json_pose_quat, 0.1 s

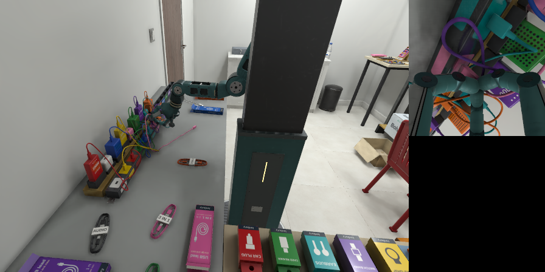R 138 539 65, 3 85 -53, -3 53 85, 0, tips 0 -5 133, 9 5 137, -9 5 137. Base. Camera -819 175 580, 85 8 -53, 10 -99 1
{"arm": {"position": [0.138, 0.539, 0.065], "rotation": [0.021, -0.007, 0.873, 0.487], "gripper": 0.000, "thumb": [0.000, -0.005, 0.133], "index": [0.009, 0.005, 0.137], "middle": [-0.009, 0.005, 0.137]}, "base": [0.000, 0.000, 0.000]}

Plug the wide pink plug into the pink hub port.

{"arm": {"position": [0.138, 0.537, 0.053], "rotation": [0.021, -0.007, 0.876, 0.481], "gripper": 0.023, "thumb": [0.000, 0.013, 0.116], "index": [-0.020, -0.012, 0.103], "middle": [0.020, -0.012, 0.103]}}
